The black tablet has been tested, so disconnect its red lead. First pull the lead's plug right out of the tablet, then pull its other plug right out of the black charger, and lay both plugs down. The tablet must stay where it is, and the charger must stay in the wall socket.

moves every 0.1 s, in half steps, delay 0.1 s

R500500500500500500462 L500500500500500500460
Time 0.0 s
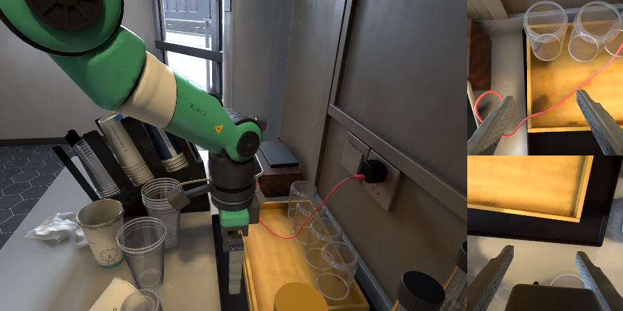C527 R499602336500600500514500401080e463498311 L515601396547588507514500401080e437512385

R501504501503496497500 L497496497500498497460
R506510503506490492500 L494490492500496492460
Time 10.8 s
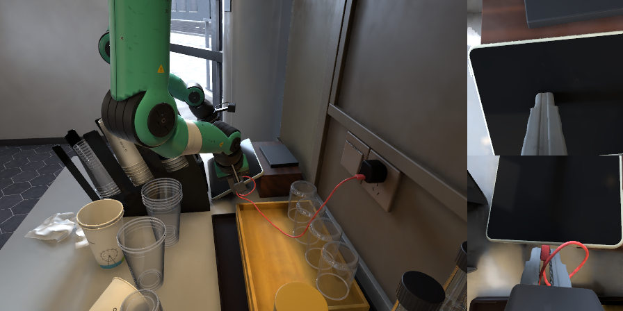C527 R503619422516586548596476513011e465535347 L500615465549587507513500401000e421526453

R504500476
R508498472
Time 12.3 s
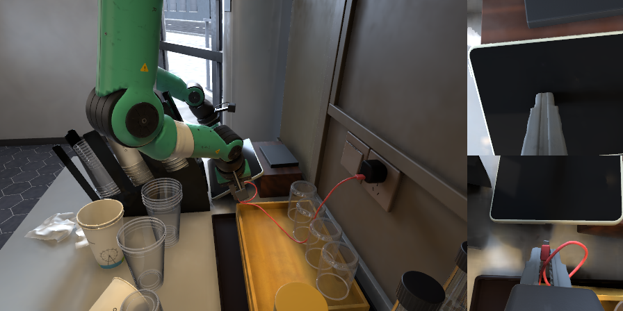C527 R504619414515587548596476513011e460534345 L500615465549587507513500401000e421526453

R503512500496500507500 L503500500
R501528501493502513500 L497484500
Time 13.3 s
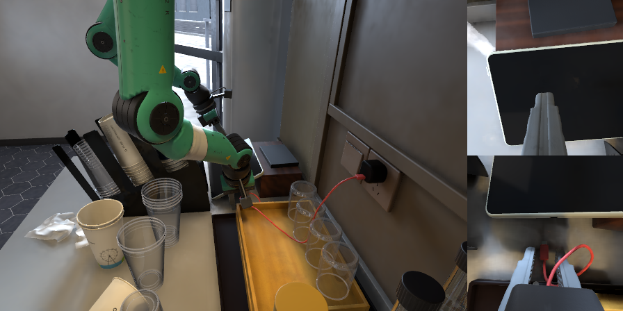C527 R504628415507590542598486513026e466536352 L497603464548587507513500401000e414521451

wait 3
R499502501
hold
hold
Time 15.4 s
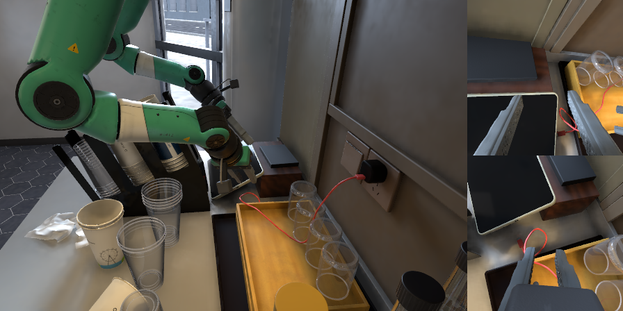C527 R510596401535577554592483465026e437526344 L515588437570563466501451413057e416523457

R538462450513548501500 L555452414456512482500
R541462450511546500500 L555452414456512482500
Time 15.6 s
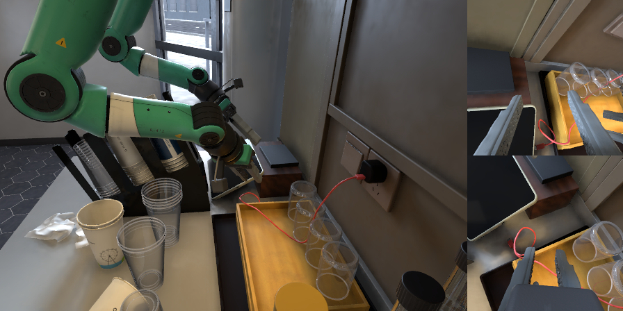C527 R513593396542575551586485452026e433524348 L519584430572554456495441419057e419525460

R541462450513546499500 L555452414455512486500
R542460449511546497500 L555450414453512487500
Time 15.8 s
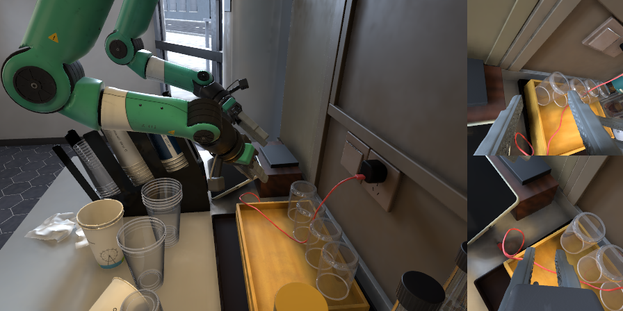C527 R517589392548574547579487440026e430523354 L524580423572545447490431428057e424528464

R541460448513548496500 L558450414453514490500
R542458446513548496500 L558452411453514493500
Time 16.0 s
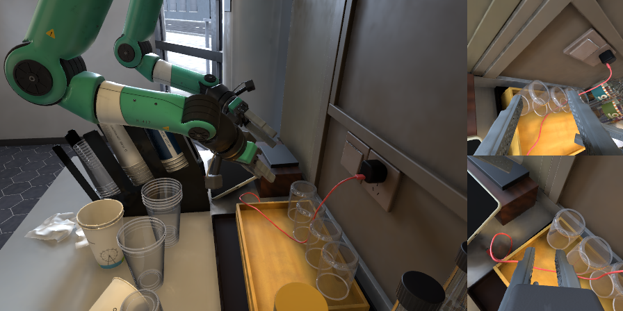C527 R520586387555571543569489429026e428522359 L529576416571534439485422439057e430530465

R544456445514546494500 L559456407455512497500
R547454442514546492500 L559460404455512500500
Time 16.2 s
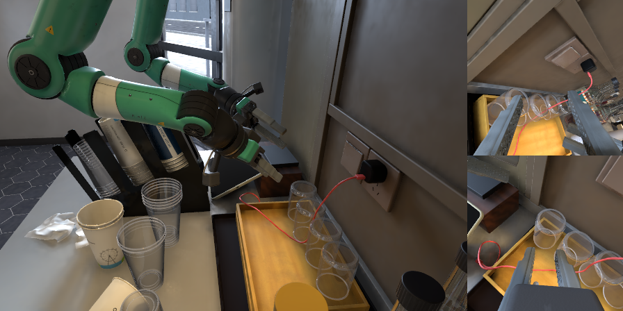C527 R524582383562569537558491419026e427521364 L534572408569525432482415451057e437533465

R548452438513544490500 L559466401455512506500
R554448432513544487500 L558472397456512510500
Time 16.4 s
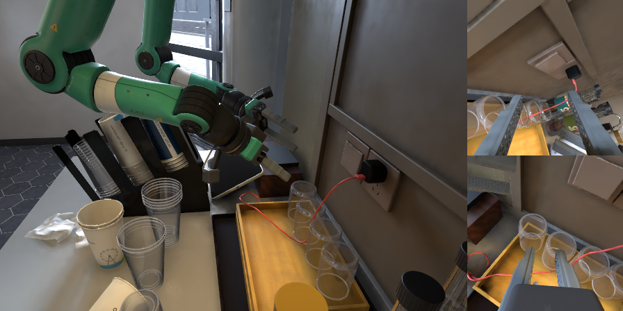C527 R528578377569566531547493412026e428521370 L539568399567516427482409463057e445535465

R558444428513544484500 L558478394456512516500
R564438422514542480500 L559484390458510520500
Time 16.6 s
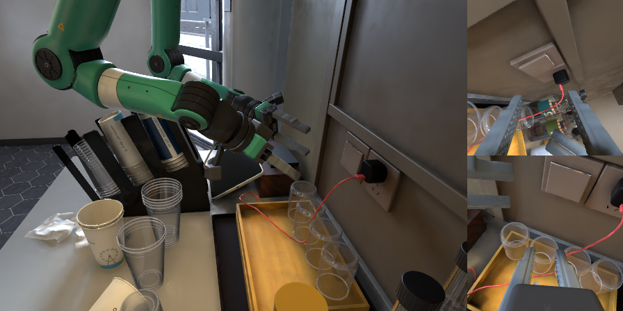C527 R533573371575562524534495406026e430521376 L544566390564509424485404476057e454537462

R565434418513540479500 L559488390460508523500
R559440424510532479500 L551492401467506521500
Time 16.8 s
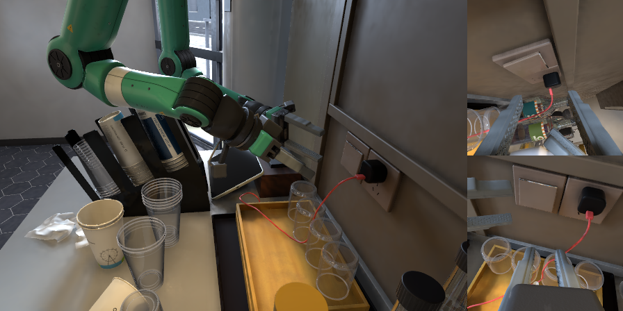C527 R538568364581556517522497403026e434523380 L549565381562503421491401489057e463537457

R549450436507524482500 L540496421475504520500
R530468459504514487500 L524498450
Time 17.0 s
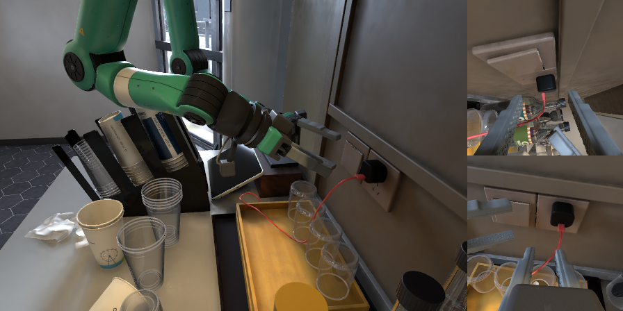C527 R543563358585551511514498401026e438524382 L552565373561500420497400497057e470536452

hold
hold
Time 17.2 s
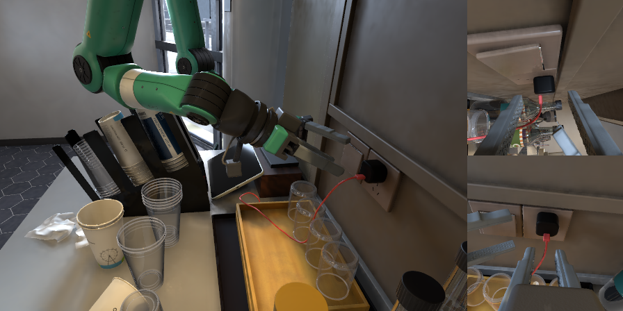C527 R544561356587549509512499401026e440525383 L554564370560500420499400500057e473535450

hold
hold
R513508504 L508500489499500501500
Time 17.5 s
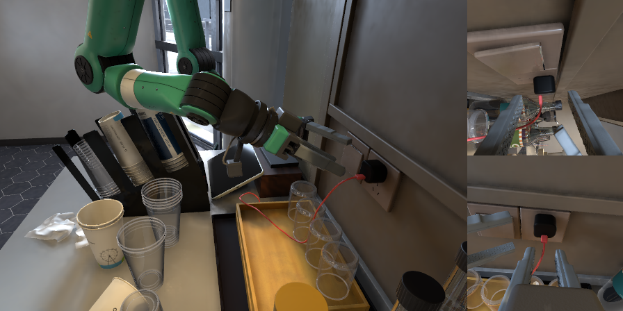C527 R544561356587548509511499401026e440525383 L554564370560500420499400500057e473535450

R525514506 L520500475
R542522506503498500500 L533500456
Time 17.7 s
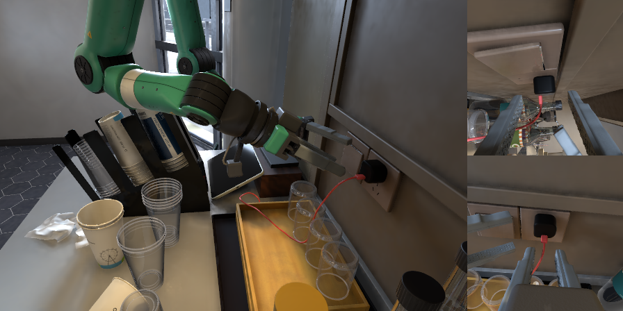C527 R545561356587548509511499401026e439526380 L554564369560500420500400500057e475535449

R550528507503496500500 L541500448
R547528507 L537500452501502501500
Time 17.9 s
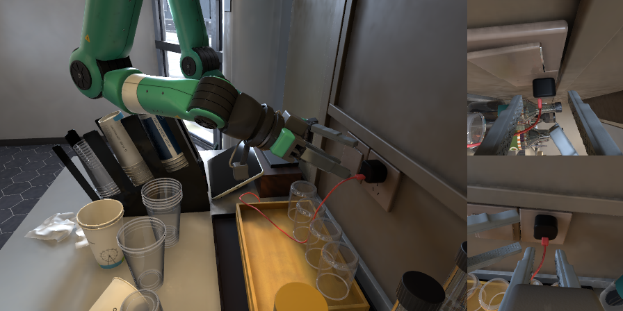C527 R549563356587548510512499401026e442528376 L557564365560500420500400500057e479533445

R538522507 L530500462
R528516506 L520500472
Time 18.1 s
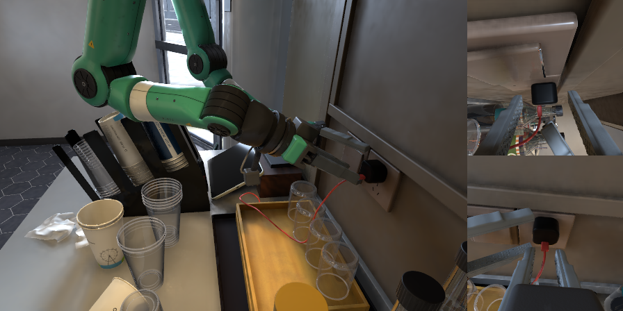C527 R553566357587548511513500401026e444530372 L561564361560500420500400500057e484531441

R521510504 L516502479
R513506501 L510500487500500500500
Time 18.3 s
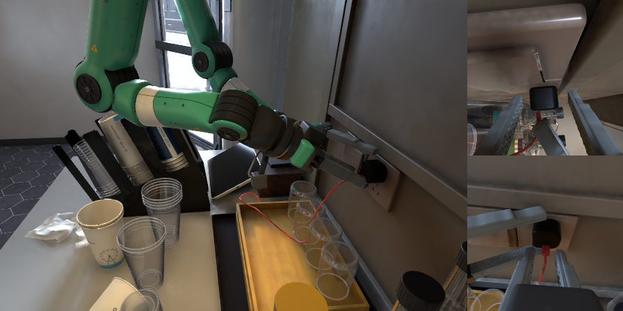C527 R556567357587548511513500401026e445531370 L562564359560500420500400500057e486529439

hold
hold
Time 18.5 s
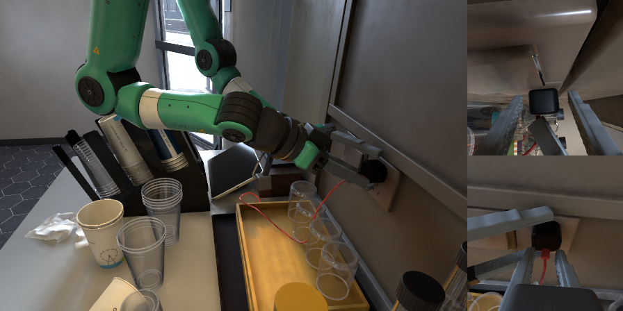C527 R557568357587548511513500401026e446531370 L563564358560500420500400500057e488529438

R499500501500500500474 L500500500500500500460
L500500500500500500460
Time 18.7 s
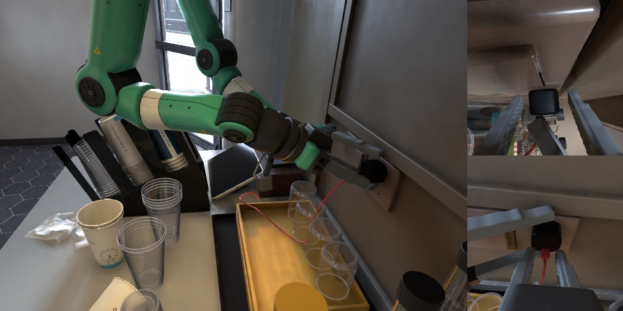C527 R557568357587548511513500401026e446531370 L563564358560500420500400500057e488529438

L500500500500500500460
R500500500 L500500500500500500460
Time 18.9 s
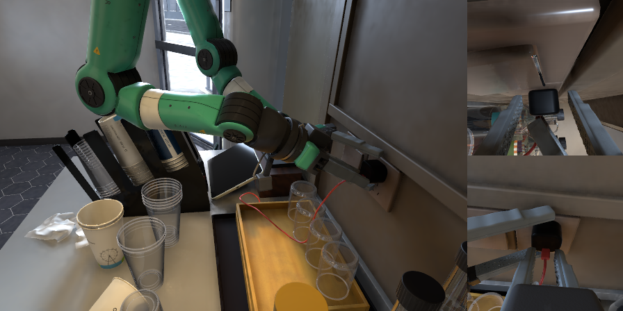C527 R557568357587548511513500401011e446531370 L563564358560500420500400500045e488529438

L500500500500500500462
hold
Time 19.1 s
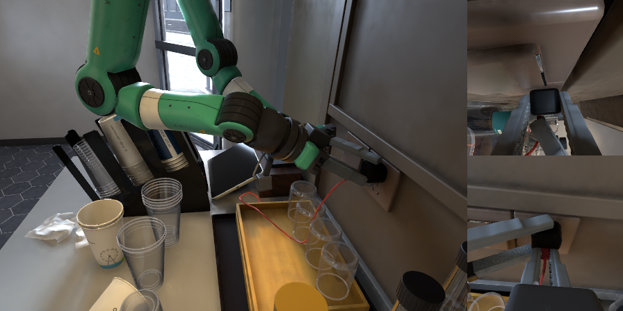C527 R557568357587548511513500401010e446531370 L563565358560500420501400500035e488529438

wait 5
L501496499
hold
hold
R494500500
R487500499
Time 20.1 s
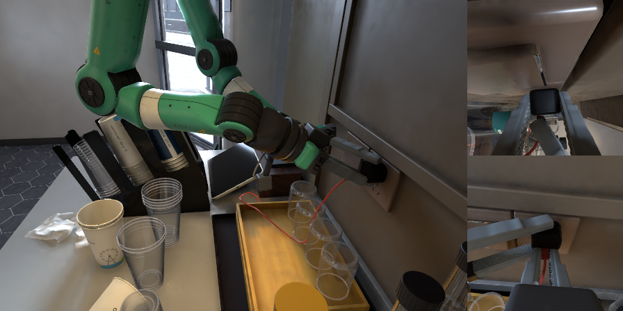C527 R557568357587548511513500401010e446531370 L563565358560501420501400500035e488529438

R473500496
R465500493500500500500
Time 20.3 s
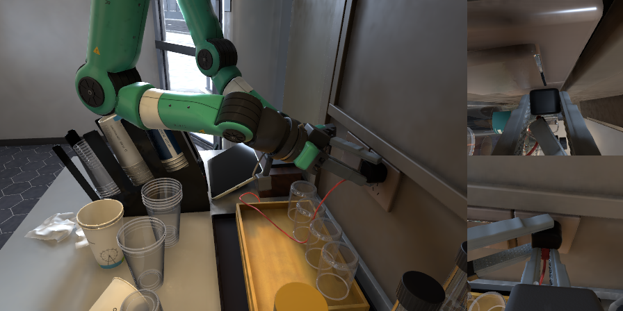C527 R555568358587548511513500401010e444530371 L563565358560501420501400500035e488529438

R462500493
R465498493
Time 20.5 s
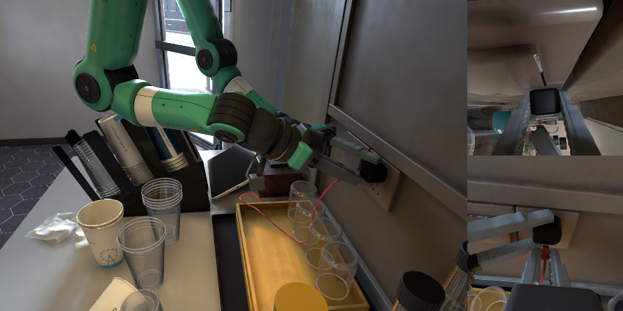C527 R552568357587548511513500401010e443529375 L563565358560501420501400500035e488529438

R476498496
hold
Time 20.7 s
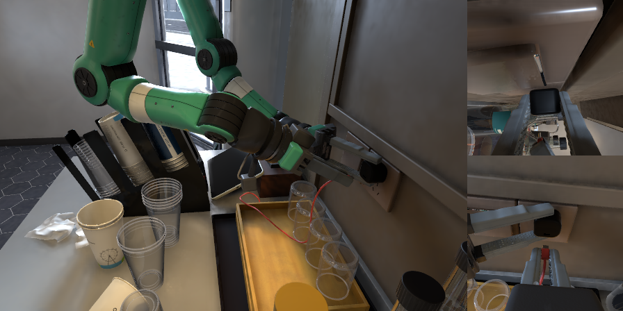C527 R549568356587548511513500401010e442528378 L563565358560501420501400500035e488529438

hold
hold
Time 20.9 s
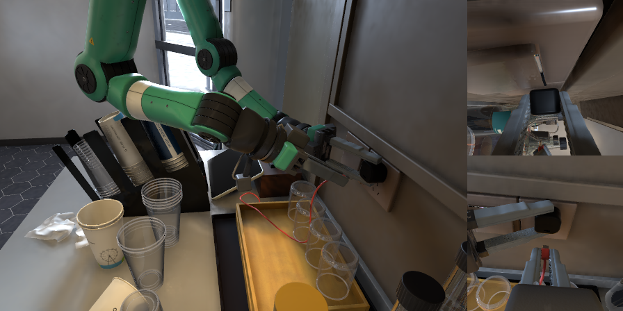C527 R548568356587548511513500401010e442528378 L563565358560501420501400500035e488529438

hold
hold
R501500499
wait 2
R484508496 L501496499499500499523
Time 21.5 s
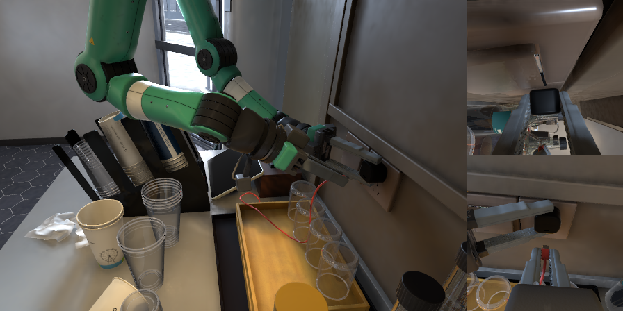C527 R548568356587548511513500401010e442528378 L563565358560501420501400500035e488529438

R463516492499502501500
R435538486494508506500
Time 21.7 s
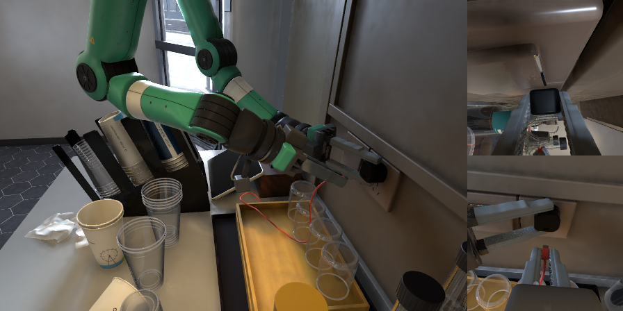C527 R546569356587548511513500401010e442527381 L563564357560500420501400500040e488529438

R418562483490514513500
R426594483492514523500
